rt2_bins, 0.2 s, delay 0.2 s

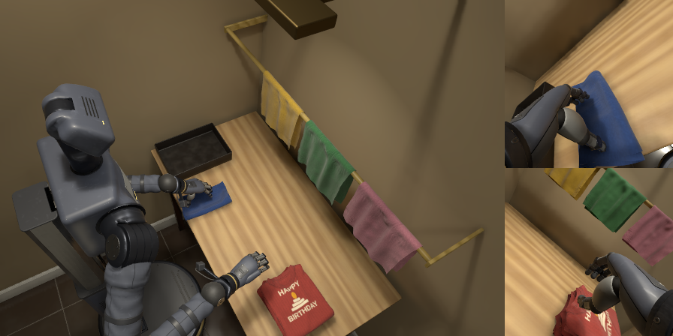R 397 -295 1003, 49 11 -87, 84 19 50, 44, tips 15 17 124, 21 76 125, 4 76 125, -13 76 122, -28 79 110. L 380 136 833, 5 0 -100, -100 0 -5, 94, tips 16 8 124, 21 -101 126, 4 -101 125, -13 -102 122, -28 -101 104. Base. Camera 99 -693 2248, 33 49 -81, 86 -50 4

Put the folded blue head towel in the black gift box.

0 128 128 128 128 128 128 138 128 128 128 128 128 128 128 128 128 128 128 128 128 128 128 125 129 130 128 122 126 31 128 126 128 128 130 128 128 129 128 128 131 128 128 131 129 128 128 128
